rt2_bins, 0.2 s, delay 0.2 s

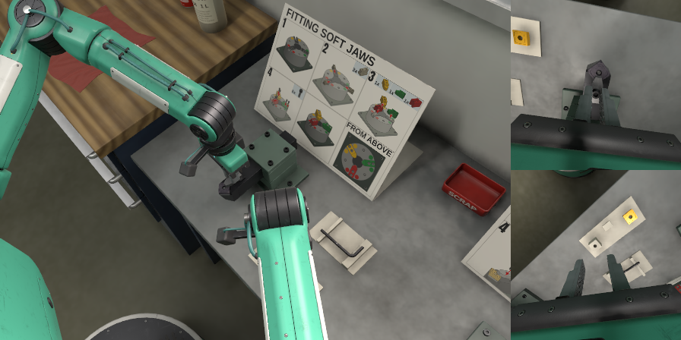R 575 -92 164, -1 0 -100, 28 96 0, 34. L 574 167 119, 0 0 -100, -22 97 0, 12. Base. Camera 485 -362 944, 14 52 -84, 88 -46 -13

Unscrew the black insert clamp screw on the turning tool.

0 128 128 128 128 128 128 176 128 128 128 128 129 211 255 128 128 128
